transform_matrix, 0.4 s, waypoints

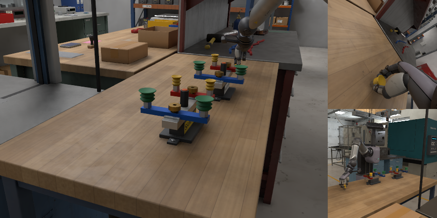R 375 -647 913, 0 0 -100, 12 -99 0, 17, tips 13 25 104, 20 55 106, 5 55 105, -8 34 51. Base. Camera 333 636 1204, 25 -90 -37, -96 -28 2
matrix: 0.993 0.118 -0.003 0.375 0.118 -0.993 -0.004 -0.647 -0.004 0.003 -1.000 0.913; gripper: 0.017; thumb: 0.013 0.025 0.104; index: 0.020 0.055 0.106; middle: 0.005 0.055 0.105; ring: -0.008 0.034 0.051
base: 0.000 0.000 0.000

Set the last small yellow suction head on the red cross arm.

matrix: 0.990 0.144 0.005 0.374 0.144 -0.990 -0.001 -0.630 0.005 0.002 -1.000 0.942; gripper: 0.003; thumb: 0.015 0.050 0.094; index: 0.018 0.040 0.101; middle: 0.005 0.042 0.100; ring: -0.008 0.034 0.048
